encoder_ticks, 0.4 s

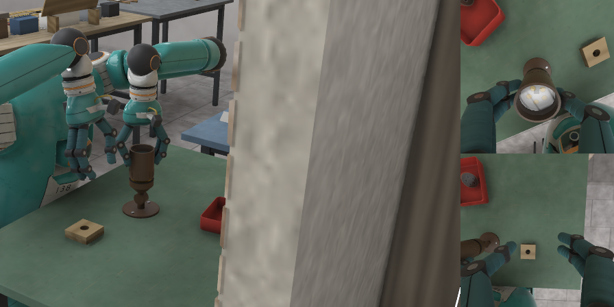R joints 130 98 -60 136 -63 99 -13, 358 -248 1056, 25 -1 -97, -10 -100 -2, 66, tips 0 -42 145, 12 41 146, -12 41 147. L joints 129 38 -66 112 -71 96 -27, 349 -32 986, 1 0 -100, -67 -74 0, 49, tips 0 35 145, 12 -32 146, -12 -32 146. Torso joints 379. Camera 920 -1236 1563, -26 88 -38, 95 31 7
3529,3165,1369,3594,1331,3171,1900,66,0,-42,145,12,41,146,-12,41,147,3514,2486,1300,3327,1242,3140,1736,49,0,35,145,12,-32,146,-12,-32,146,379

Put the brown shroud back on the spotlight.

3528,3165,1368,3595,1330,3169,1900,67,0,-42,145,12,42,146,-12,42,146,3472,2463,1344,3324,1218,3186,1152,34,0,13,140,12,-15,142,-12,-14,141,380
